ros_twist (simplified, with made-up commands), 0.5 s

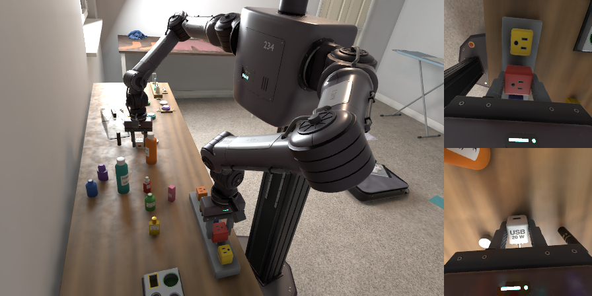R 331 -465 816, 0 0 -100, 94 -33 0, 37. L 299 146 867, 0 0 -100, 97 -23 0, 45. Base. Camera 635 584 1480, -49 -70 -52, -85 52 11

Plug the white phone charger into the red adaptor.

right_twist: {linear: {x: 0.000, y: -0.001, z: 0.011}, angular: {x: 0.00, y: 0.00, z: 0.00}}
right_gripper: {position: 0.000}
left_twist: {linear: {x: 0.000, y: 0.000, z: -0.009}, angular: {x: 0.00, y: 0.00, z: 0.00}}
left_gripper: {position: 0.035}
cmd_vel: {linear: {x: 0.000, y: 0.000}, angular: {z: 0.000}}
